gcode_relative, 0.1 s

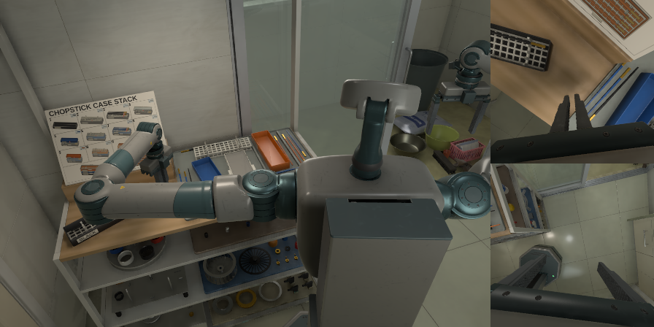R 469 -377 278, 0 0 -100, 0 -100 0, 128. L 384 642 80, 0 1 -100, 93 -38 0, 13. Base. Camera -570 186 951, 78 11 -61, 8 -99 -7

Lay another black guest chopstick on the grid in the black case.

T2 G91 G1 X9.2 Y-27.2 Z-0.1 A-0.1 B0.2 C-7.5 S12.8
